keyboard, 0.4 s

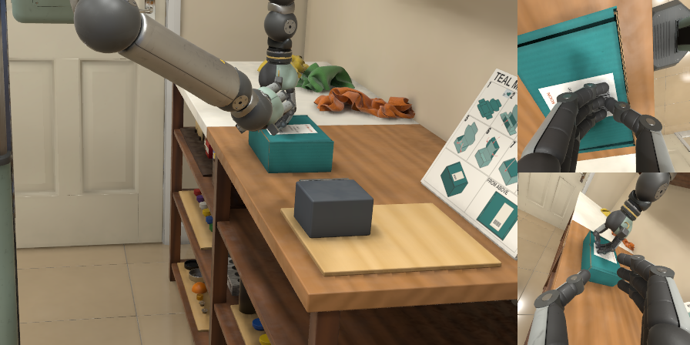R 35 436 1713, 13 25 96, 76 -65 7, 39, tips 0 -29 145, 23 28 147, 0 28 146, -23 28 147. L 67 520 1931, 1 100 0, -99 1 10, 0, tips 0 10 141, 23 -2 146, 0 -5 146, -23 -1 145. Base. Camera 1489, 2 32 95, 100 -5 0

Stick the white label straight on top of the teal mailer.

L> a2 r34 w5 k1 e2 thumb 0 -6 -5 index 0 2 -2 middle 0 1 -2 ring 0 1 -2
